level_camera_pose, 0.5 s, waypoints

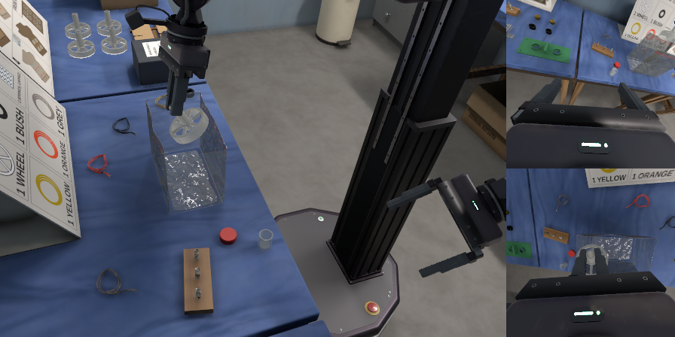R -102 512 666, -14 95 -29, -44 20 87, 15. L 304 578 447, -83 54 -13, -30 -23 93, 110. Base. Camera 748, 6 70 71, 100 -8 0
R475628417486595471456520587015 L576644362417554487470477593110 B500500500

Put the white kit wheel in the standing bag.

R474658416486594470455521587000
